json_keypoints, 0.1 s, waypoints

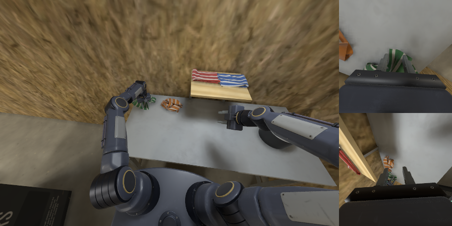R 443 -216 289, 54 34 -77, -82 0 -57, 39. L 675 312 42, 0 0 -100, -47 88 0, 39. Base. Head 8 52. Camera 48 11 790, 61 9 -79, 14 -99 0
{"right": {"points": [378.5, -256.5, 381.8, 467.2, -216.1, 305.7, 418.3, -216.0, 272.0]}, "left": {"points": [674.7, 312.3, 161.7, 661.3, 338.3, 41.6, 689.0, 286.0, 41.8]}, "base": [0.0, 0.0, 0.000], "head": [0.140, 0.907]}

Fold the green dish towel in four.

{"right": {"points": [377.9, -256.6, 381.5, 467.1, -217.1, 305.6, 418.3, -216.8, 271.6]}, "left": {"points": [675.9, 313.0, 155.7, 662.5, 339.0, 35.6, 690.2, 286.7, 35.8]}, "base": [0.0, 0.8, 0.000], "head": [0.138, 0.907]}
